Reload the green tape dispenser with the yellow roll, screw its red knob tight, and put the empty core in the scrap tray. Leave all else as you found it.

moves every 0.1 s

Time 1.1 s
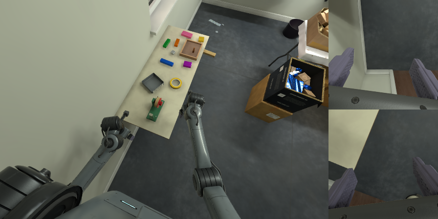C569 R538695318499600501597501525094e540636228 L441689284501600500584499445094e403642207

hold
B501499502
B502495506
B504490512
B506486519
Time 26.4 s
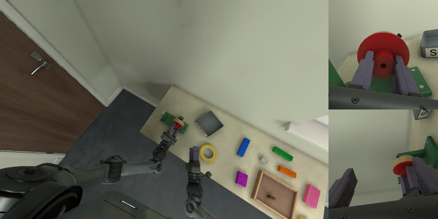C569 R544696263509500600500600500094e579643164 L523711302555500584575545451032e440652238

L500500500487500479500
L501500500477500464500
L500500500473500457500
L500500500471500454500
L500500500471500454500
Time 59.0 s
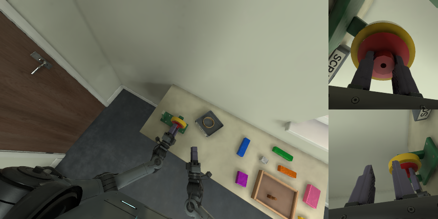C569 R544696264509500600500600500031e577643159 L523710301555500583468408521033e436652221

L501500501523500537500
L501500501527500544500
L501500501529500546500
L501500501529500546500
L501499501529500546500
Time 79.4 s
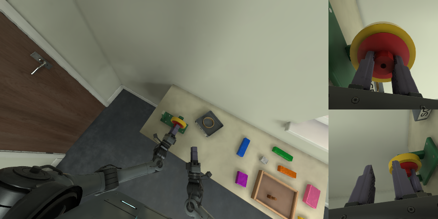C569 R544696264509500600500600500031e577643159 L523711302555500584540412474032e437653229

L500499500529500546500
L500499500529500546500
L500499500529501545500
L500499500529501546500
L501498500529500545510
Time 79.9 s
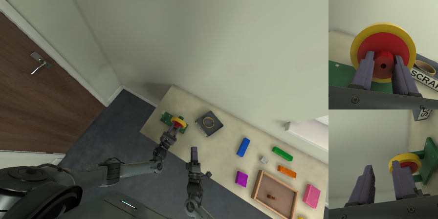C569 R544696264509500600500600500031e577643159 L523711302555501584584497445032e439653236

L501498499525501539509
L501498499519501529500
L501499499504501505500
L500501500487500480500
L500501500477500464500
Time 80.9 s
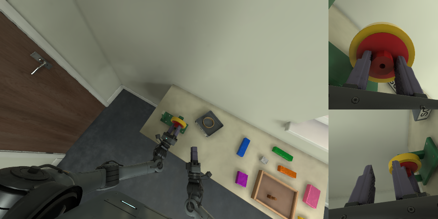C569 R544696264509500600500600500031e577643159 L523711302555500583562433459041e437653231

L499500500471500454500
L500500500471500454500
L501500500471500454500
L500500500472500455480
L499500500475500461500
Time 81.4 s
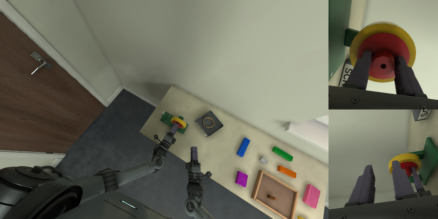C569 R544696264509500600500600500031e577643159 L523711302555500583483402511041e437653223

L500500500481500470500
L500500500494500491500
L500500500508500514500
L501500500518500530500
L501500500524500538500
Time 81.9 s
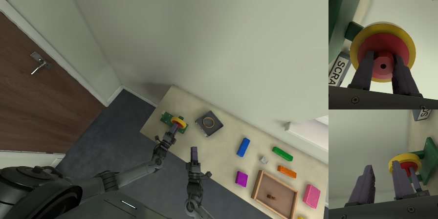C569 R544696264509500600500600500031e577643159 L523711302555500584481403513033e437653223

L501500500526500541500
L501500500526501541500
L501500500526501541500
L501500500526500541500
L501499500526500541500
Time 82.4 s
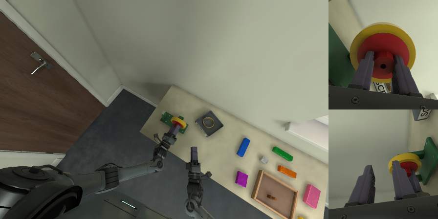C569 R544696264509500600500600500031e577643159 L523711302555500584554424465033e438653230

L501499500526501541500
L501499500526501541500
L501499500526500540500
L501499500522500534500
L501500500516501526500
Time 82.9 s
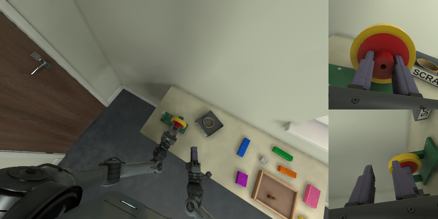C569 R544696264509500600500600500031e577643159 L523711302555500584584500445033e439653236

L501499500509501515500
L501500500504500505500
hold
hold
L501500500504500506500
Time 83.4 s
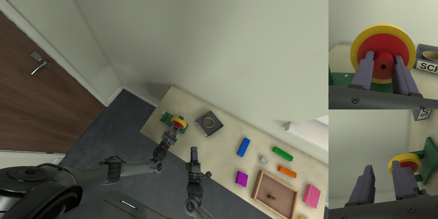C569 R544696264509500600500600500031e577643159 L523711302555500583583514445033e439652237

L501500500507500511500
L501500500510500516500
L501500500512500519500
L501500500511501517500
L501500499508501513500
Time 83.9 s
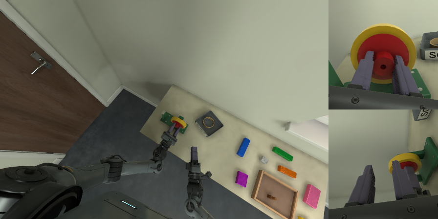C569 R544696264509500600500600500031e577643159 L523711302555500583575544451033e440652239

L501500500504500507500
hold
hold
hold
L501500500501500501514
hold
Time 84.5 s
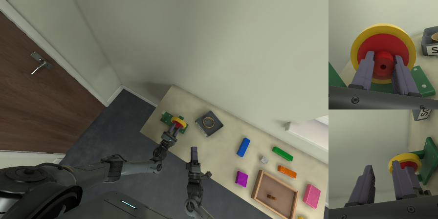C569 R544696264509500600500600500031e577643159 L523711302555500583572551453032e441652239

L501500500500500500500
hold
hold
hold
L498500498
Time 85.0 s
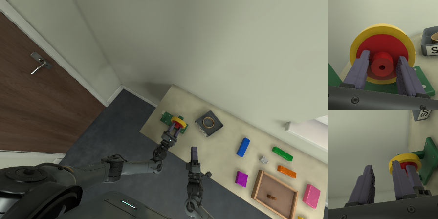C569 R544696264509500600500600500031e577643159 L523711302555500583572551453046e441652239

L495500493
L491500487
L486499480
L480495478498500497514
L474489480495500492500e463500501
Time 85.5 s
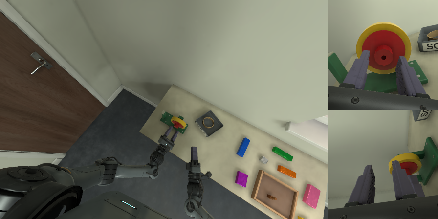C569 R544696264509500600500600500031e577643159 L517710294555500583573549452046e432653237

L471484483493500489500
L471482486493500488500
L476485488494500490500e466495494
L484490492496500493500e476496492
L491494496498500495500e487498494
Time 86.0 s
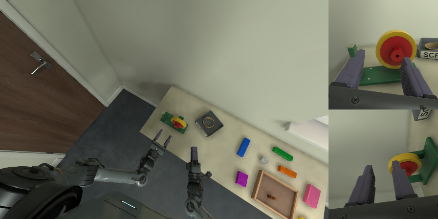C569 R544696264509500600500600500031e577643159 L503702287555501583580529447060e412651236

L497497499
hold
hold
hold
hold
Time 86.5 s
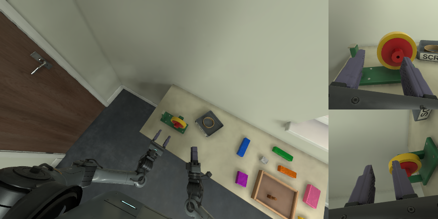C569 R544696264509500600500600500031e577643159 L502701287555500583580527447060e411651236

hold
hold
hold
hold
hold
